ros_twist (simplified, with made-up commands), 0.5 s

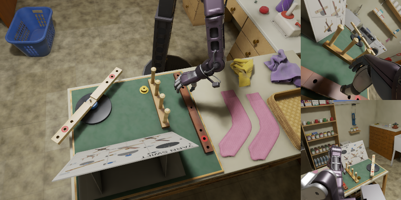R 68 -633 936, 0 0 -100, -97 -26 0, 49, tips 13 9 104, 18 70 106, 3 70 105, -11 70 102, -23 72 91. Base. Camera -26 -1155 1678, -6 51 -86, 98 19 4

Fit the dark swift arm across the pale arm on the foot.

twist: {linear: {x: 0.056, y: -0.026, z: -0.055}, angular: {x: 0.01, y: 0.01, z: 0.31}}
gripper: {position: 0.048}
thumb: {thumb_x: 0.000, thumb_y: 0.000, thumb_z: 0.000}
index: {index_x: 0.000, index_y: 0.000, index_z: 0.000}
middle: {middle_x: 0.000, middle_y: 0.000, middle_z: 0.000}
ring: {ring_x: 0.000, ring_y: 0.000, ring_z: 0.000}
little: {little_x: 0.000, little_y: 0.000, little_z: 0.000}
cmd_vel: {linear: {x: 0.000, y: 0.000}, angular: {z: 0.000}}
